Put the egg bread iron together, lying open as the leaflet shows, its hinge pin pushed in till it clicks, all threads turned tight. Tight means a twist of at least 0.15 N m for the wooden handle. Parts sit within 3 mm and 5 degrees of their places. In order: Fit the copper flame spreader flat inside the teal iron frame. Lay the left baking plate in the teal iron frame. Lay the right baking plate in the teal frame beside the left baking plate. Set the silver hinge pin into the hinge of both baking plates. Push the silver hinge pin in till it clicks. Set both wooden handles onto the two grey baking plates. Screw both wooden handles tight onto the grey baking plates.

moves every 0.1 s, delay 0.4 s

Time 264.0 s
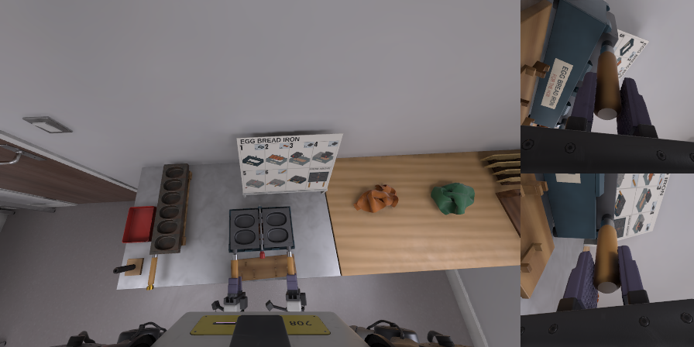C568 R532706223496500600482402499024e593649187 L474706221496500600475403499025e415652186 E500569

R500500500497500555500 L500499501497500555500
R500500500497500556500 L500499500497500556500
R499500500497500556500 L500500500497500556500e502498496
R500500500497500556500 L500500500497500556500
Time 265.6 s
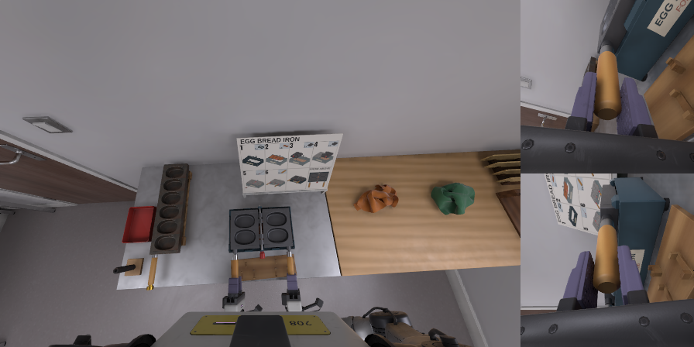C568 R532706223496500600507600500024e593651195 L474706221496500600514599500025e418648174 E500569

R500500500500500487500 L500500500501500486500
R500500500501500469500e501500501 L500500500502500469500
R500500500502500455500 L500500500502500456500
R500500501503500448500 L500500501502500449500
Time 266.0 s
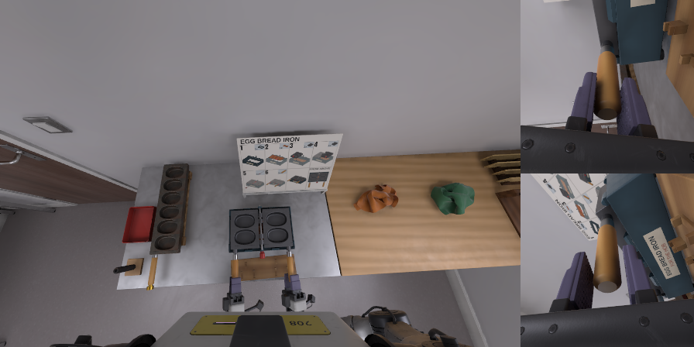C568 R532706223496500600461592499034e593651195 L474706221496500600467594499026e419647172 E500569

R500500500503500446500 L500500500503500446500
R500500499503500444500e500499498 L499500499503500444500
R500500500503500444500 L500500500503500444500
R500500501503500444500 L500500501503500444500
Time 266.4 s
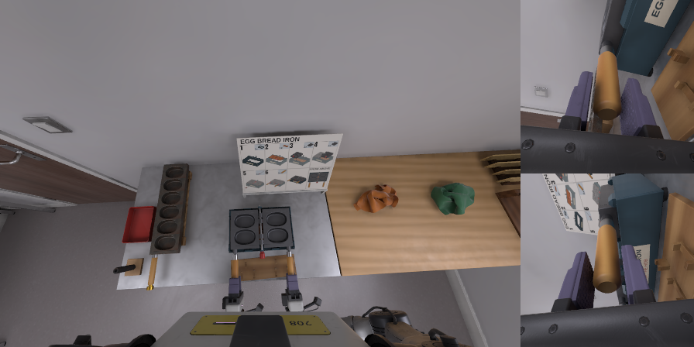C568 R532706224496500600511599500031e593651195 L474706221496500600517598501032e418648174 E500569

R500500500503500444500 L500500500503500444500
R500500499503500444500 L500500500503500444500
R500500500503500445500e501500498 L500500500503500445500e498503510
R500500500503499444500 L500500500503500444500
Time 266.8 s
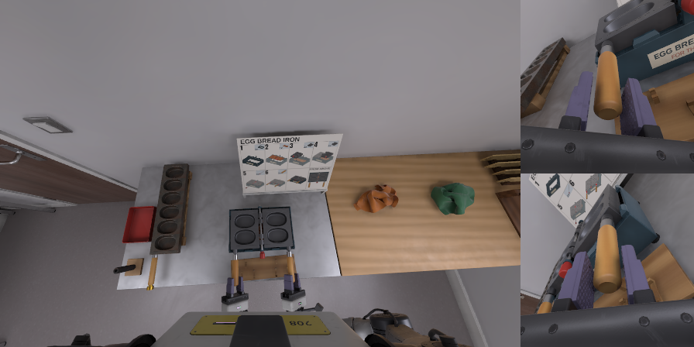C568 R532706224496500600580560503031e593651193 L474706221496500600584554504032e417649177 E500569

R500500501503499444500 L500500501503500444500
R500500499503500444500 L500500500503500444500
R500500499503500445500e500499496 L500500500503500445500
R500500500503500444500 L500500500503500444500
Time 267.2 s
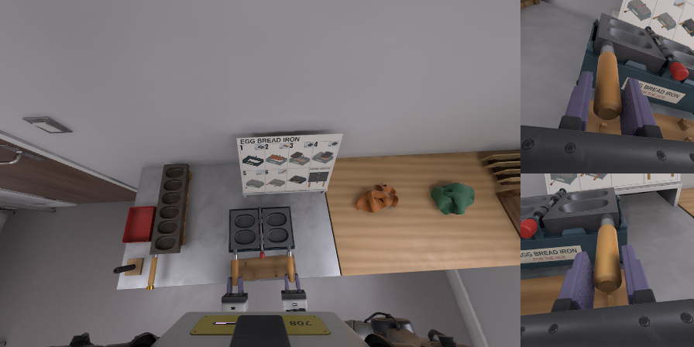C568 R532706223496500600598481504031e593650191 L474706221496500600597475504032e416650181 E500569

R500500500503500444500 L500500500502500444500
R500500499503500447500 L500500499502500447500
R500500500503500451487e500499497 L500500500503500451487
R500500500502500462500 L500500501502500462500
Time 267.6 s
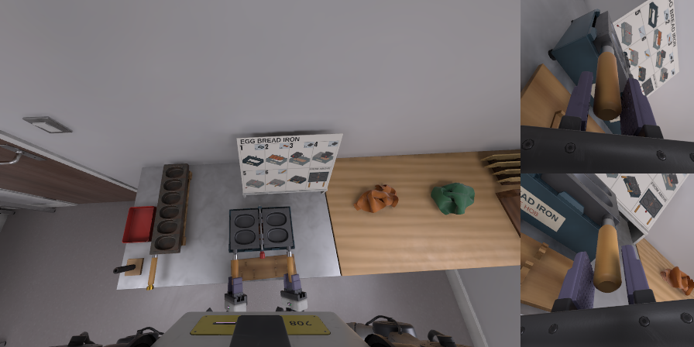C568 R532706223496500600552415502031e593650189 L474706221496500600546411502032e416651183 E500569

R500500501501500476500 L500500500501500476500
R500500500500500496500 L500500499500500496500
R500499500499500514500 L500500500499500514500
R500500500498500531500 L500499500498500531500e500500500
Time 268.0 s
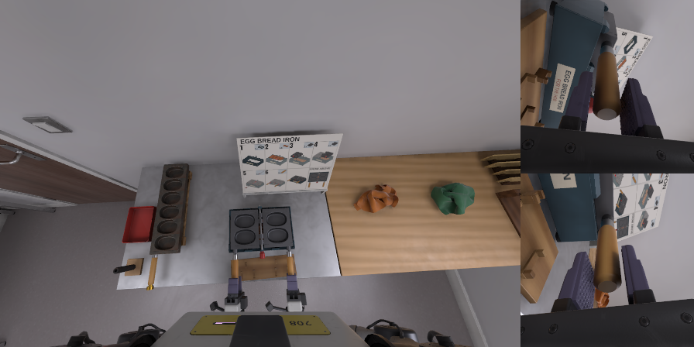C568 R532706223496500600487401499031e593649187 L474706221496500600480402499032e416652185 E500569

R500500500498500544500 L500500500498500544500
R500500500497500552500 L500500500497500552500
R500500500497500555500e501502508 L501500500497500555500
R500500500497500555500 L500500500497500555500
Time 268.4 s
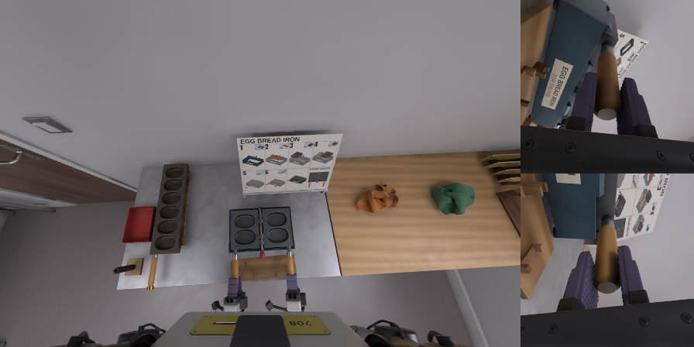C568 R532706224496500600482402500024e593649187 L474706221496500600475403499025e415652185 E500569

R500500500497500555500 L500500500497500555500
R500500500497500556500 L500500500497500556500
R500500500497500556500 L500500500497500556500
R500500500497500556500e500501507 L500500500497500556500e501499496
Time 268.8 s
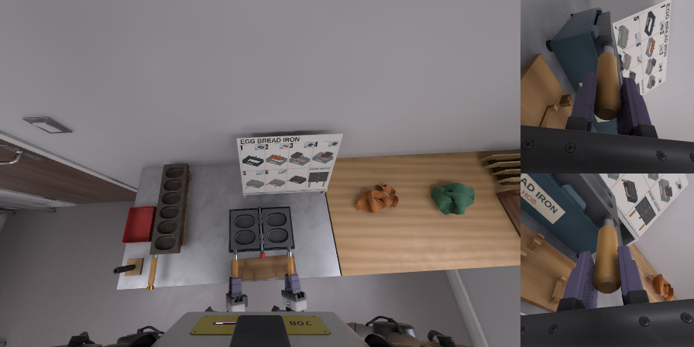C568 R532706224496500600555417502024e593650189 L474706221496500600549413502024e416651184 E500569

R500500500497500556500 L500500500497500556500
R500500500497500556500 L500500500497500556500
R500500499497500556500 L500500500497500556500
R500500499497500556500 L500500500497500556500
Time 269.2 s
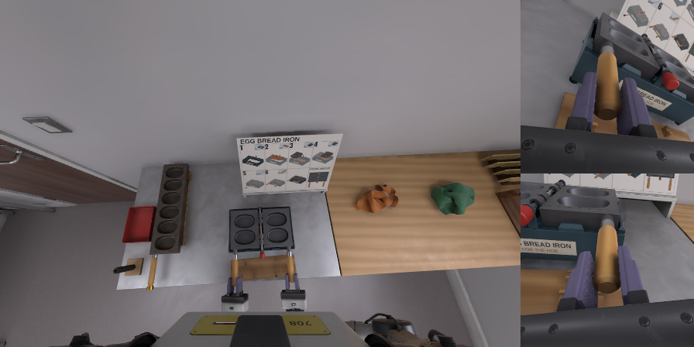C568 R532706224496500600599484504024e593650191 L474706221496500600597478504024e416650181 E500569

R500500499497500556500e500501506 L499500500497500556500
R500500499497500556500 L499500500497500556500
R500500500497500555500 L499500500497500555500
R500500500497500553500 L500500500497500553500e503498494
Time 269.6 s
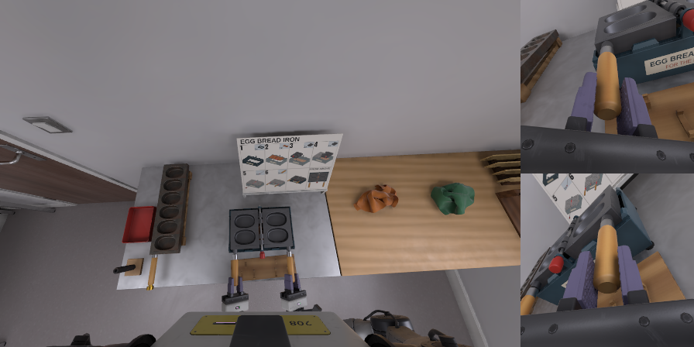C568 R532706224496500600578562503024e593651193 L474706221496500600582557503024e417649178 E500569

R500500500497500550510 L500500500498499549510
R500500500498500538507 L500500500498500538507
R500500499499500525500 L500500500498500525500
R500500499499500512500 L500500499499500513500
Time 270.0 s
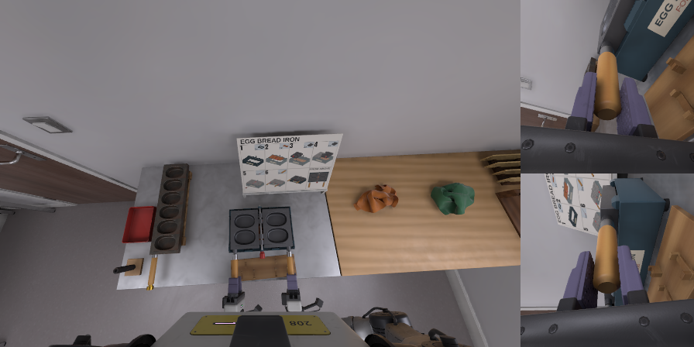C568 R532706224496500600508600500024e593651194 L474706221496500600514599500024e418648174 E500569

R500500500
R500500501500500500500 L500500500
hold
hold
